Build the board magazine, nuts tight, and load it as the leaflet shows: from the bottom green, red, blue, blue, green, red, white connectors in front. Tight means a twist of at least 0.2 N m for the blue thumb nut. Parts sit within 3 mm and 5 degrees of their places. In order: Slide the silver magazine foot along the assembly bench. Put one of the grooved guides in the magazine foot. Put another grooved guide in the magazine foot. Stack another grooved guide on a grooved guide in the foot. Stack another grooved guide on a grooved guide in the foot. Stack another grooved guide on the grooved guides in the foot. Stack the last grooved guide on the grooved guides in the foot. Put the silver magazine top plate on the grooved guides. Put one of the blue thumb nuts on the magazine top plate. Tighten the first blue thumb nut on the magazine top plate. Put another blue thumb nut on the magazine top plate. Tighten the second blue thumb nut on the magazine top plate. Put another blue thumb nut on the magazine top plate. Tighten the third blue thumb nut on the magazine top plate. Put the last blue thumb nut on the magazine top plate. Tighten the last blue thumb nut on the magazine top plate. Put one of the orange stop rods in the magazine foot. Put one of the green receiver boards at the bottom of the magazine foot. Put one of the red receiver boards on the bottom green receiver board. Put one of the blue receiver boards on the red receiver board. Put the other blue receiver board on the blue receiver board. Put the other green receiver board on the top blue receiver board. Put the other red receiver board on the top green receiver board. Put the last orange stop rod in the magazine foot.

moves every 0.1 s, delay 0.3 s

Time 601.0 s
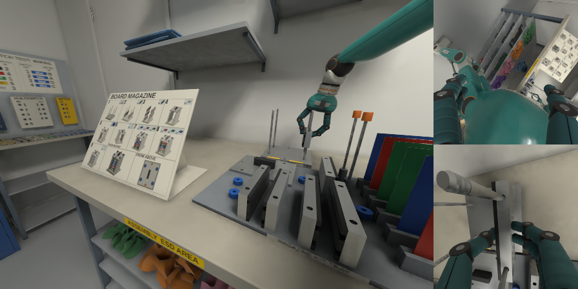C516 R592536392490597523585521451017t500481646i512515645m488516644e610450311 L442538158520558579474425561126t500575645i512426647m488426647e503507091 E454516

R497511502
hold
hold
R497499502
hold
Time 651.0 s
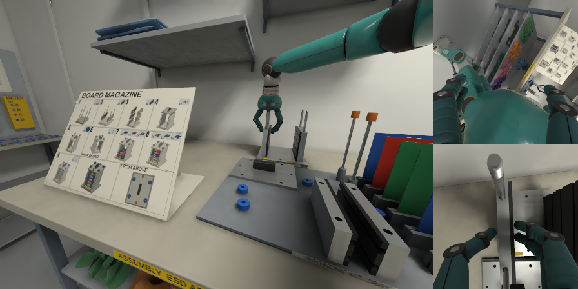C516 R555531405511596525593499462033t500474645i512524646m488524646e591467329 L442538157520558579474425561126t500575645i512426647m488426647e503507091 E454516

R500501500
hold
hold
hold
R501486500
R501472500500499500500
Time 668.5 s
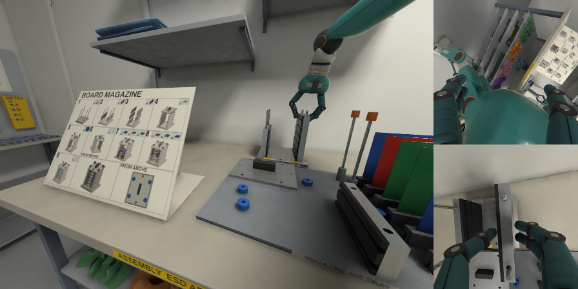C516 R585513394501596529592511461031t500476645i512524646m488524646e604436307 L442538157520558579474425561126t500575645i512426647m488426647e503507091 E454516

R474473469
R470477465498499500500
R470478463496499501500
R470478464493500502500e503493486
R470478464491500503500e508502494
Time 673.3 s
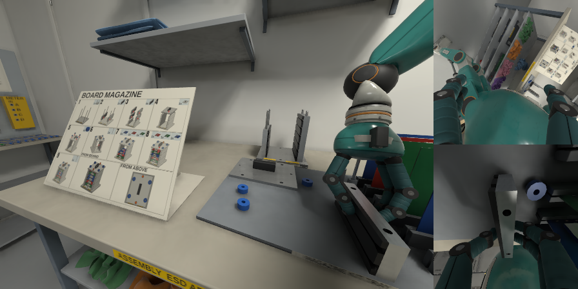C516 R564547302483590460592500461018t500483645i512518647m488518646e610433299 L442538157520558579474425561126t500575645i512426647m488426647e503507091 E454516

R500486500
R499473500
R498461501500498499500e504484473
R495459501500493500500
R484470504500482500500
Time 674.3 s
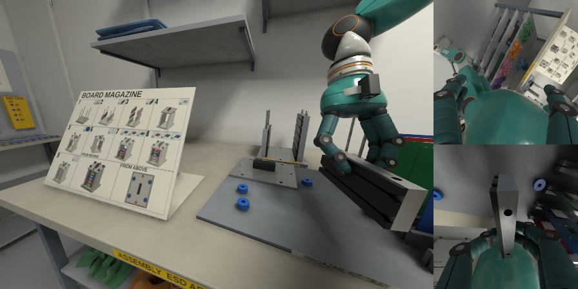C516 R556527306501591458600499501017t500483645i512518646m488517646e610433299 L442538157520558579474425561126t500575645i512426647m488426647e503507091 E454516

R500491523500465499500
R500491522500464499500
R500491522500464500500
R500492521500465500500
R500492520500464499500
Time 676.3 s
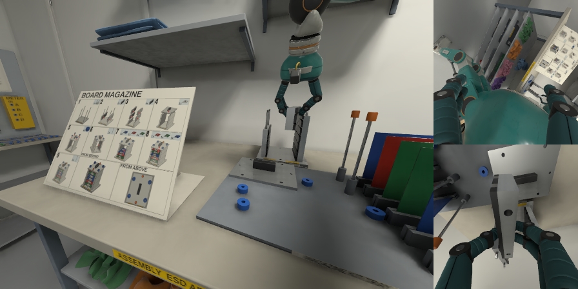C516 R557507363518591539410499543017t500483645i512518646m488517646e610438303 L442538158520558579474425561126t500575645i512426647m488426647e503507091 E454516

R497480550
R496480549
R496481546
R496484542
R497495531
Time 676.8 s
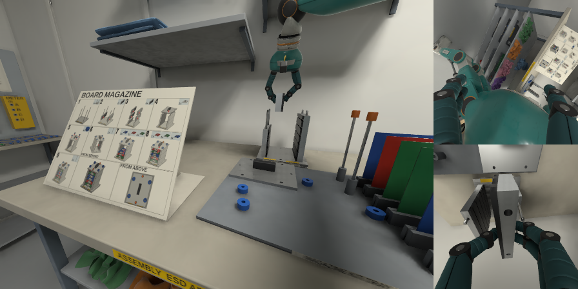C516 R556497391515591539407499537017t500483645i512517646m488517646e603451318 L442538157520558579474425561126t500575645i512426647m488426647e503507091 E454516

R497505518
R499505508
hold
hold
R499499499
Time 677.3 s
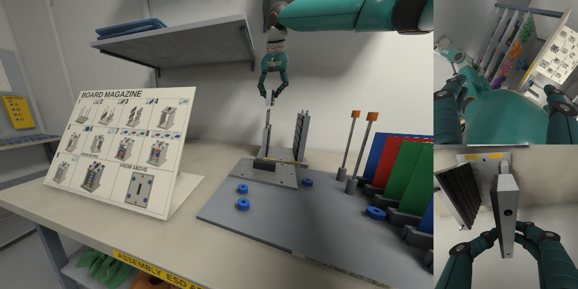C516 R555496405515591539407500537017t500483645i512517646m488517646e593461327 L442538157520558579474425561126t500575645i512426647m488426647e503507091 E454516

hold
hold
hold
R499498499
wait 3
R500500500
R500502500
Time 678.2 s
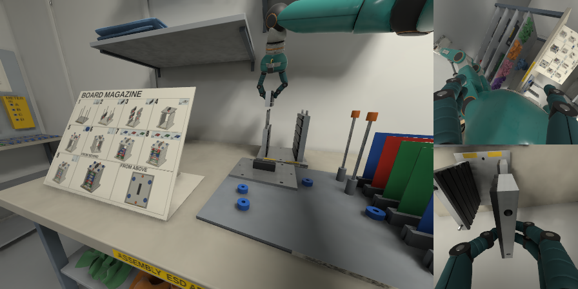C516 R555496405515590540407500537017t500483645i512517646m488517646e593461327 L442538157520558579474425561126t500575645i512426647m488426647e503507091 E454516

R501504499500499501500
R501504499
R501503499
R500504499
R500504499
R500504500
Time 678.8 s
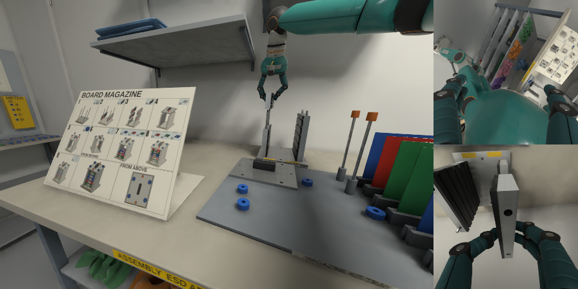C516 R555498405514591540407499536017t500483645i512517646m488517646e594461326 L442538157520558579474425561126t500575645i512426647m488426647e503507091 E454516

R500503500
R500503499
R500504499
R500504500
R500503500
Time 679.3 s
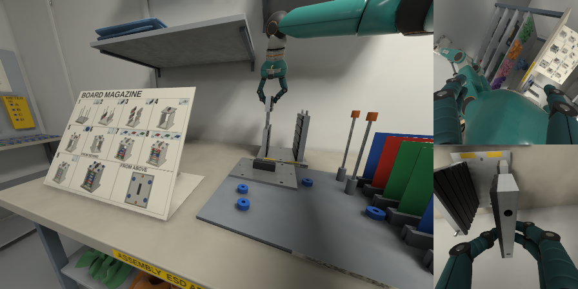C516 R555501405514591540407499536017t500483645i512517646m488517646e595461326 L442538157520558579474425561126t500575645i512426647m488426647e503507091 E454516

hold
hold
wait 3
R500497500
hold
hold
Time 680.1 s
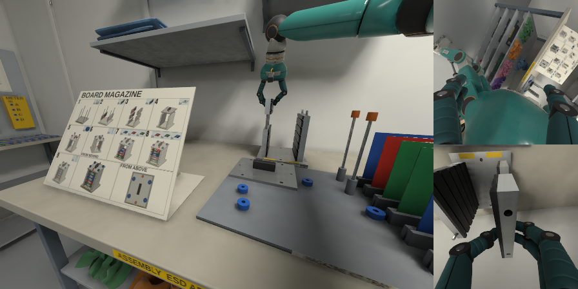C516 R555503405514591540407499536017t500483645i512517646m488517646e595462326 L442538157520558579474425561126t500575645i512426647m488426647e503507091 E454516

hold
R500513500
R500527500
R500530500
R500524500t500531483i500472486m500472486
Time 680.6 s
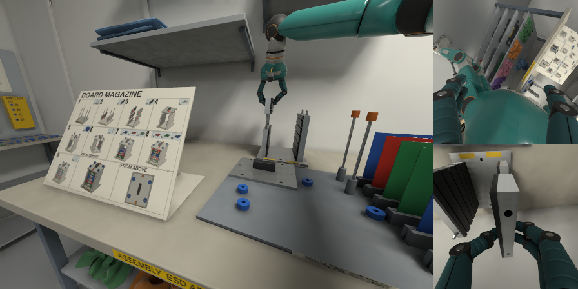C516 R555503406514591540407498536017t500483644i512517646m488517646e595462326 L442538157520558579474425561126t500575645i512426647m488426647e503507091 E454516

R500516500
R500511500e500499500
hold
hold
hold
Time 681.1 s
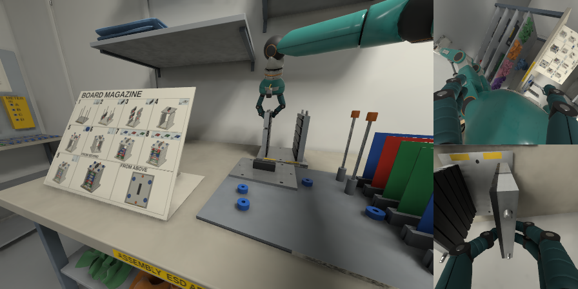C516 R555517405514591540407499536017t500483645i512517646m488517646e596464326 L442538157520558579474425561126t500575645i512426647m488426647e503507091 E454516

R500499501t500517493i500485494m500485494
Rt500499500i500499500m500499500
R500498501t500499500i500501500m500501500
Rt500498500i500503500m500503500
Rt500498500i500504500m500504500
Rt500495500i500506500m500506500
Rt500494500
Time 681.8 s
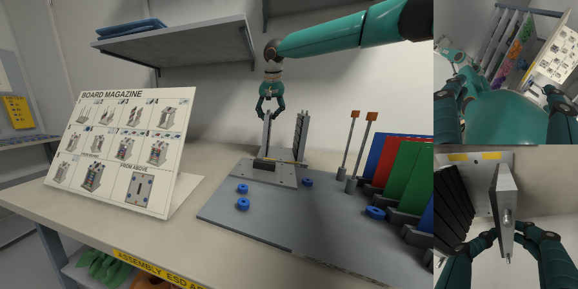C516 R555517406514591540407498536022t500480645i512519647m488519647e596464326 L442538158520558579474425561126t500575645i512426647m488426647e503507091 E454516

Rt500496500
Rt500498500
hold
hold
R500501499
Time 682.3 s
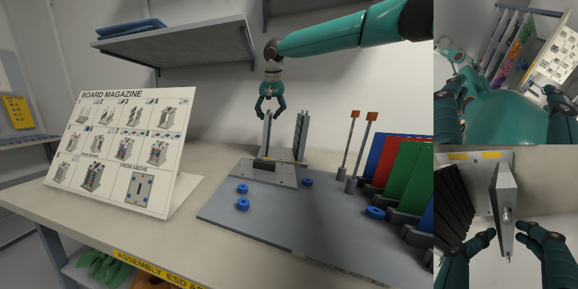C516 R555517406514591540407499536033t500474645i512525647m488525647e596464326 L442538157520558579474425561126t500575645i512426647m488426647e503506091 E454516

hold
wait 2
R500486500t500502500i500498500m500498500
R501473498499502500500t500506499i500494499m500495499
R508471488496509502500t500502499i500497499m500498499
R515478477493517504500t500507498i500494498m500494498
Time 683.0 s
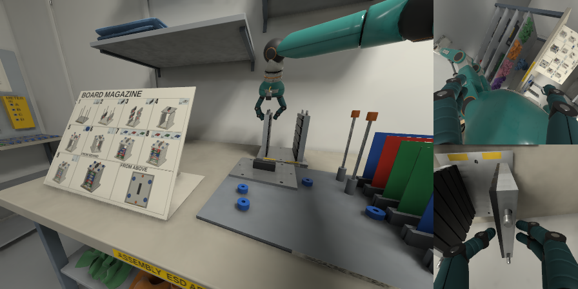C516 R555517405514591540407499536033t500474645i512525647m488525647e596463326 L442538157520558579474425561126t500575645i512426647m488426647e503506091 E454516

R523487467491523505500t500498501i500502501m500501501
R527498461490526507500i500502501
R527502458490528509500m500503501
R524504459490530510500
R515508463491532512500
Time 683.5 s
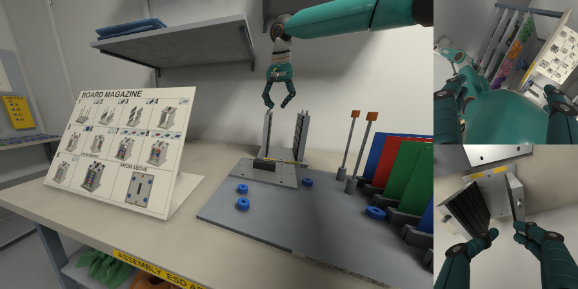C516 R563505394517595525421498561025t500479644i512521646m488521646e602455320 L442538157520558579474425561126t500575645i512426647m488426647e503506091 E454516

R505513468493533513500
R493518473494533514500
R482522478495532515500
R472526482497531514500
R465529485500529513500
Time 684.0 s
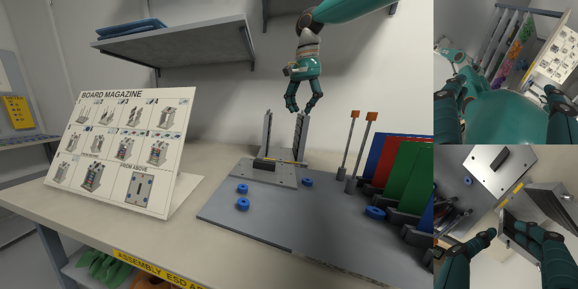C516 R570511372502600502475499597029t500476646i512522647m488523646e608441308 L442538158520558579474425561126t500575645i512426647m488426647e503507091 E454516

R461531486501526512500
R460531486502524511500
R462530488502518509500
R466527489502512506500
R477526493501506503500
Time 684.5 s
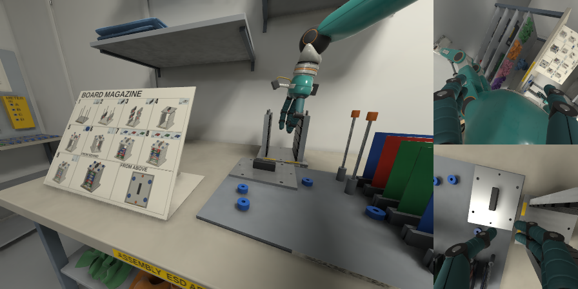C516 R553525363481598505525500597029t500476646i512523647m488523646e608440307 L442538158520558579474425561126t500575645i512426647m488426647e503506091 E454516

R489523496
R497514499
hold
hold
hold
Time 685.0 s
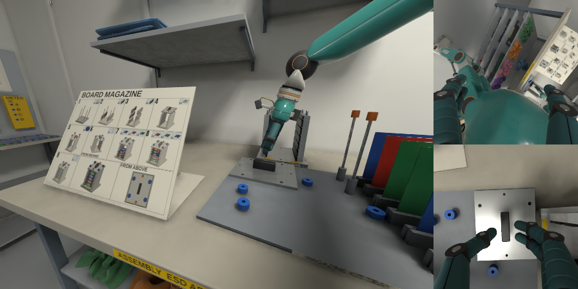C516 R540539359475596510539500592029t500476646i512523647m488523646e607447313 L442538157520558579474425561126t500575645i512426647m488426647e503506091 E454516

hold
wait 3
R500511500500501499500
R500522500499501499500
R499525501
R500522501
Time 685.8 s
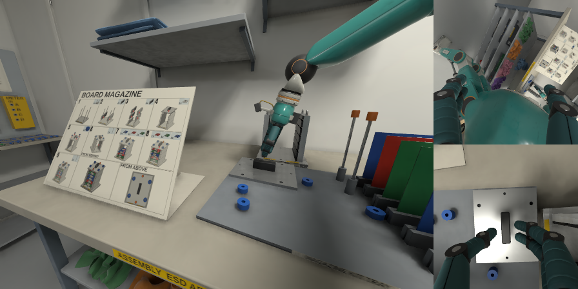C516 R540540359475596510539500592029t500476646i512523647m488523646e606448314 L442538158520558579474425561126t500575645i512426647m488426647e503507091 E454516

R500513500
hold
hold
R500501500t500504500i500496500m500496500
Rt500505500i500495500m500495500
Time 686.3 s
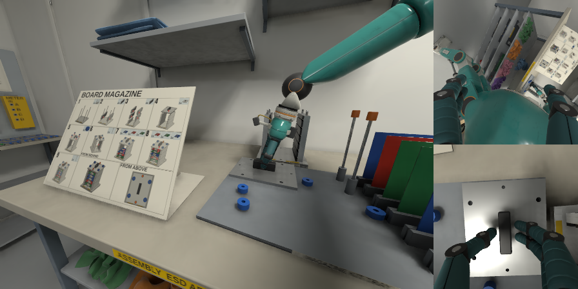C516 R540550359476597509540501592029t500476646i512523647m488523646e606454317 L442538158520558579474425561126t500575645i512426647m488426647e503507091 E454516

R500501500t500505500i500495500
Rt500505500i500495500m500495500
Rt500505500i500495500m500495500
Rt500501500i500495500
Rt500499500i500499500m500495500
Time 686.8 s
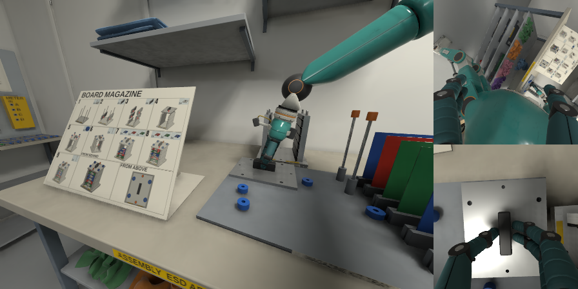C516 R540551359476597509540501592020t500481646i512518647m488518646e606454317 L442538158520558579474425561126t500575645i512426647m488426647e503506091 E454516

Rt500514495i500490496m500491497
Rt500527486i500481491m500482492
Rt500536478i500473486m500475487
R500498500t500534479
R500486500t500534480i500473487m500475487
R500471500
R498458502m500474487
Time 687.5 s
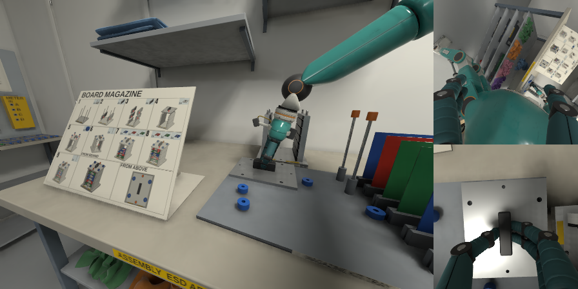C516 R540551359476597509540501592013t500484645i512515646m488515646e606454317 L442538157520558579474425561126t500575645i512426647m488426647e503506091 E454516

R497451502
R494447505
R492445507e503494494
R491445508500503500500
R492447508500507500500
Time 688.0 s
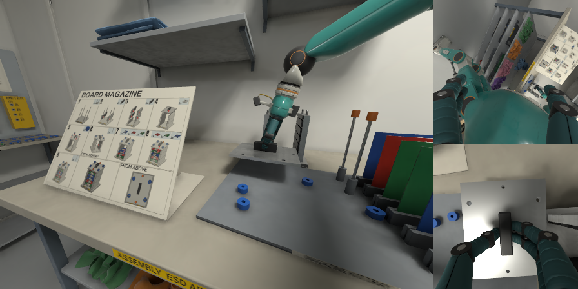C516 R539529360476597510540501592013t500484645i512515646m488515646e607444311 L442538158520558579474425561126t500575645i512426647m488426647e503507091 E454516

R495452508500518500500
R497458509500530500500
R501467510500536500500
R505475512500537500500
R510481514500536500500
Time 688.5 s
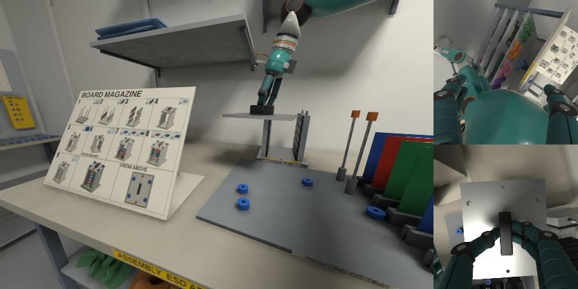C516 R535502365480597516563500578013t500484645i512515646m488515646e607444311 L442538157520558579474425561126t500575645i512426647m488426647e503507091 E454516

R513486515500536501500
R516490517500537501500
R520493520500536500500
R525495524500536500500
R530498527500535500500
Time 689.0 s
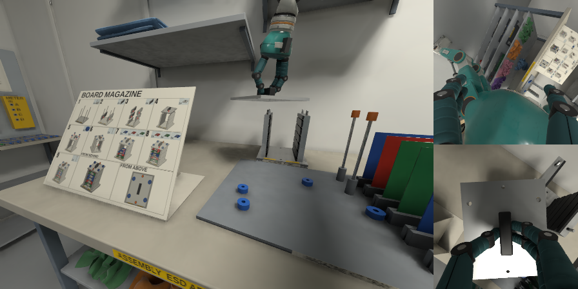C516 R541493374495597525598501518013t500484645i512515647m488515646e604449316 L442538157520558579474425561126t500575645i512426647m488426647e503507091 E454516

R535499530500526500500
R539499533500517499500
R538501532501508499500
R534504530
R523511520
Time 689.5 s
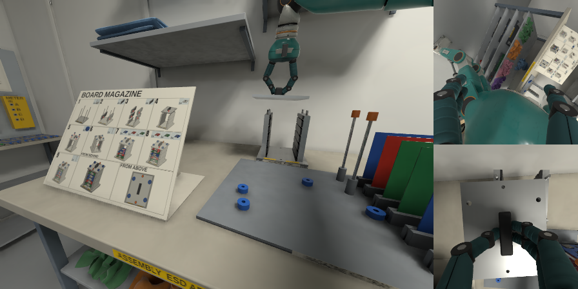C516 R559493390508597523593500464013t500485645i512515647m488515646e600455321 L442538157520558579474425561126t500575645i512426647m488426647e503507091 E454516

R511517509
R503511503
R500502500
R500498499500500500500
hold
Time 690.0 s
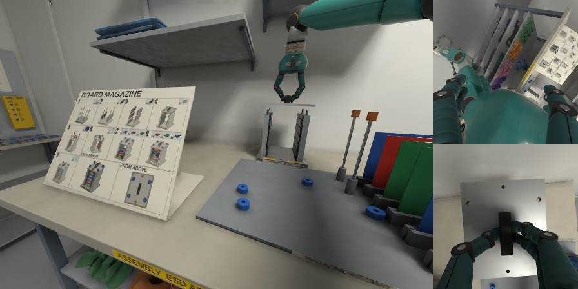C516 R570500400509597524593500462013t500485645i512515647m488515646e600457322 L442538157520558579474425561126t500575645i512426647m488426647e503507091 E454516

hold
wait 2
R499497498t500532481i500472486m500473486
hold
R499497499
hold
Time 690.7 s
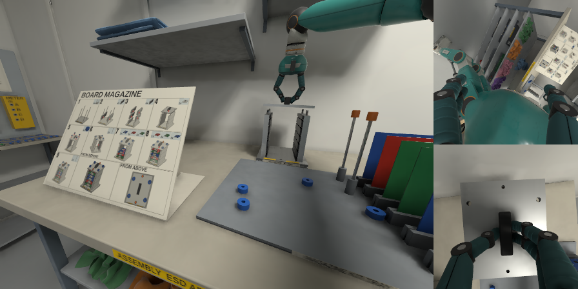C516 R570500400509597523593500462013t500485645i512515647m488515646e600457322 L442538157520558579474425561126t500575645i512426647m488426647e503507091 E454516

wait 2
R500498499
R500500499500500499500
R500502499500500498500
R500502499500500498500
R500502499500500498500
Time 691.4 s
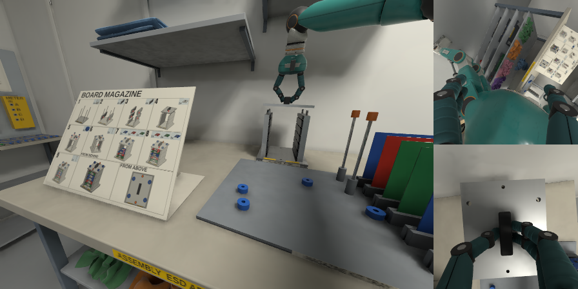C516 R569500400509597523593500462013t500484645i512515647m488515646e600458322 L442538157520558579474425561126t500575645i512426647m488426647e503507091 E454516

R500502498
R500503499500501499500
R500502499
R499503499500500500500
R500503499
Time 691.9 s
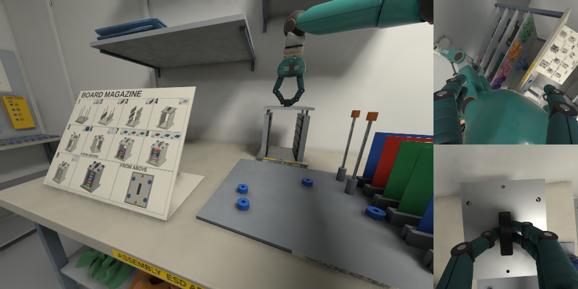C516 R570503400513596523592497462013t500484645i512515647m488515646e600458322 L442538157520558579474425561126t500575645i512426647m488426647e503507091 E454516

R500503499
R500502499
R500502500
R500503500
R499502499
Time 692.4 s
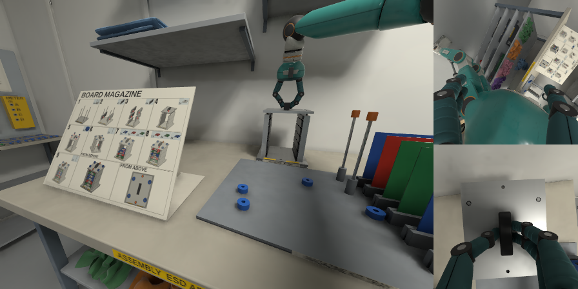C516 R570505399513596523592497462013t500484645i512515647m488515646e600459322 L442538157520558579474425561126t500575645i512426647m488426647e503507091 E454516

hold
R500498499
hold
hold
hold
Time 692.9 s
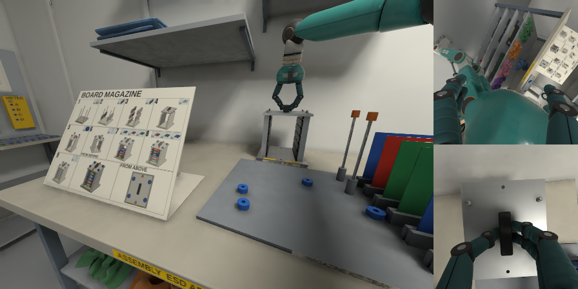C516 R570507400513596523592497462013t500484645i512515647m488515646e601459322 L442538157520558579474425561126t500575645i512426647m488426647e503507091 E454516

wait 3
R500500500t500524489i500480491m500480491
Rt500507498i500494498m500494498
R500499499t500499500i500501500m500501500
Rt500498500i500502500m500502500
R500499500t500497500i500503500m500503500
Rt500496500i500505500m500504500
Rt500492500i500508500m500508500
Rt500494500
hold
Rt500500499i500500499m500501500
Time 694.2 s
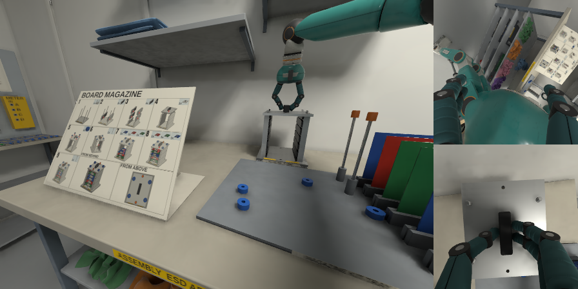C516 R570507400513596523592497462023t500479646i512519647m488519647e601459322 L442538157520558579474425561126t500575645i512426647m488426647e503507091 E454516

R500492499t500500499i500500499
R501478499t500499500
R501466498500499500500t500499501
R500460495500497500500i500500501
R500473483499489500500
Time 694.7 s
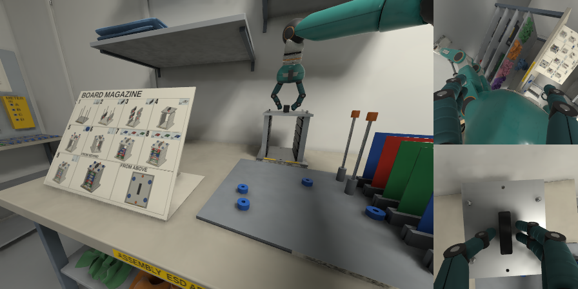C516 R570502399513596523592497462032t500475645i512524646m488524647e600458322 L442538157520558579474425561126t500575645i512426647m488426647e503507091 E454516

R499496466497477500500t500501500
R498513454496469500500e525447453
R498520451495467501500
R499523452494466501500
R499524455494464500500
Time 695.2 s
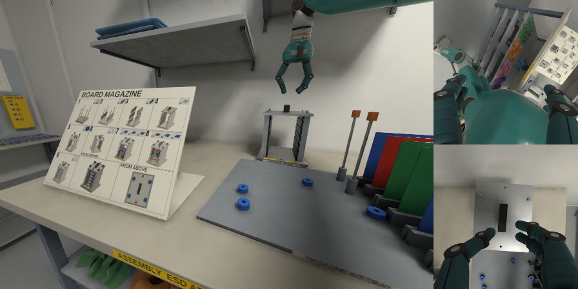C516 R570493389508597523599496486033t500474646i512524647m488524647e607443310 L442538157520558579474425561126t500575645i512426647m488426647e503507091 E454516

R493520462495464500500
R485517469495464499500
R480517475495464498500
R478519480495464497500
R485525479496464497500
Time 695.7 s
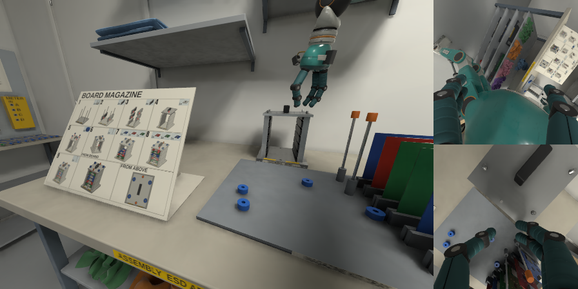C516 R567504365495599515586497551032t500475646i512524647m488524647e612433296 L442538157520558579474425561126t500575645i512426647m488426647e503507091 E454516

R497532475497465496500
R505537471498465496500
R506540468498465496500
R506540471499469496500
R505542476500473496500
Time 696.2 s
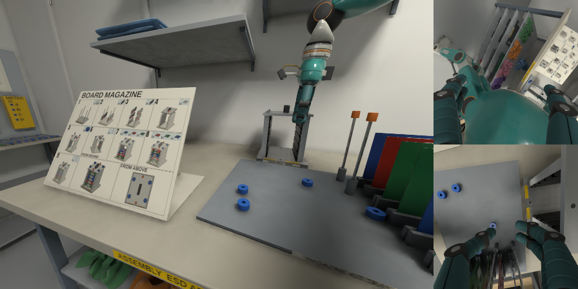C516 R561521349496600503528499596032t500475646i512524647m488524647e613436298 L442538157520558579474425561126t500575645i512426647m488426647e503507091 E454516

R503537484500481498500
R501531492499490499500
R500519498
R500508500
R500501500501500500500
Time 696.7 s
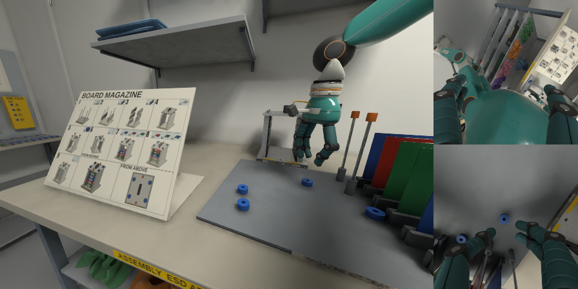C516 R563540338500600501486499599032t500475646i512524647m488524647e612438302 L442538157520558579474425561126t500575645i512426647m488426647e503507091 E454516

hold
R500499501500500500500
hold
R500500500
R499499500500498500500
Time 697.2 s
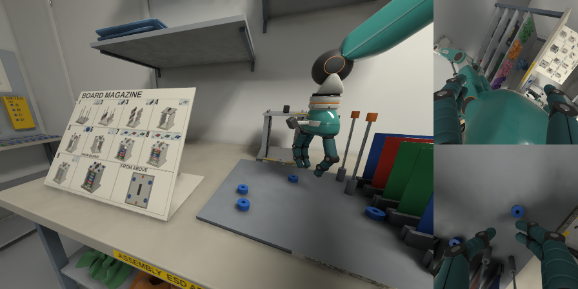C516 R563544338501600501484499599032t500475646i512524647m488524647e611439303 L442538157520558579474425561126t500575645i512426647m488426647e503507091 E454516

R497496503500489500500
R494492506500479500500
R492490507499471499500
R492490507499466499500
R493492506500464500500
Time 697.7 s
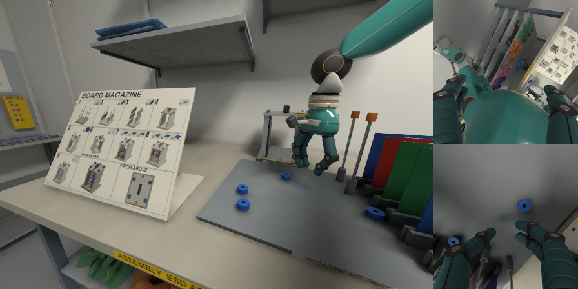C516 R562542339500600501473499596032t500475646i512524647m488524647e611439303 L442538157520558579474425561126t500575645i512426647m488426647e503507091 E454516

R493494505500464500500
R495498504499466499500
R496503504500469499500
R497510503500480500500
R499515501500489500500
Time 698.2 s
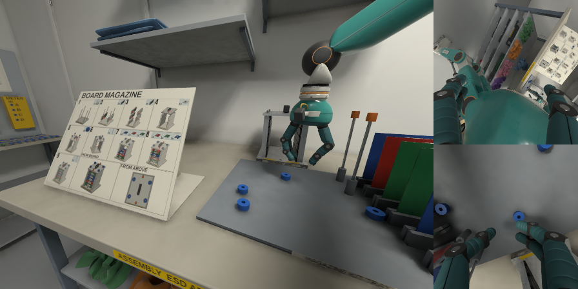C516 R558538343501600500416501555032t500475646i512524647m488524647e611442306 L442538157520558579474425561126t500575645i512426647m488426647e503507091 E454516

R500511500500495500500
hold
hold
R500499500500499500500
R497496502500490500500
